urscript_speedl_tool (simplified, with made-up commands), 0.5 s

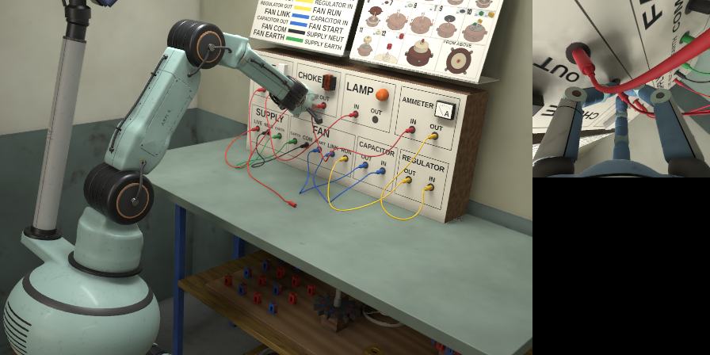R 139 401 1845, 21 28 94, -93 35 10, 9, tips 0 -13 145, 9 6 146, -11 7 145. Base. Camera 630, 2 34 94, 100 -7 0

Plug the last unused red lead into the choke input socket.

speedl(in_tool([-0.001, -0.020, 0.027, 0.00, 0.00, 0.00]), a=5)
rq_move(226)
set_thumb([0.000, 0.023, -0.012])
set_index([-0.025, -0.017, -0.030])
set_middle([0.028, -0.017, -0.030])
set_base([0.000, 0.000, 0.000])
